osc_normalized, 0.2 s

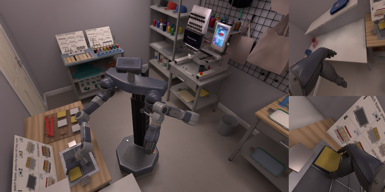R 658 -156 27, 4 -16 -99, 87 -49 12, 57, tips 15 -1 126, 16 97 126, 6 45 63, -10 42 56, -22 41 51. L 409 324 343, 0 0 -100, -100 0 0, 96, tips 15 12 123, 21 -106 124, 4 -106 125, -12 -107 122, -28 -104 102. Base. Camera 922 538 1203, -68 -33 -65, -43 90 0

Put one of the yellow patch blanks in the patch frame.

[-0.005, 0.013, -0.004, 0.005, 0.004, 0.000, 0.13, 0.000, 0.000, 0.000, 0.000, 0.000, 0.000, 0.000, 0.000, 0.000, 0.000, 0.000, 0.000, 0.000, 0.000, 0.000, 0.000, 0.000, 0.000, 0.000, 0.000, 0.000, -1.00, 0.000, 0.000, 0.000, 0.000, 0.000, 0.000, 0.000, 0.000, 0.000, 0.000, 0.000, 0.000, 0.000, 0.000, 0.000, 0.000, 0.000, 0.000]
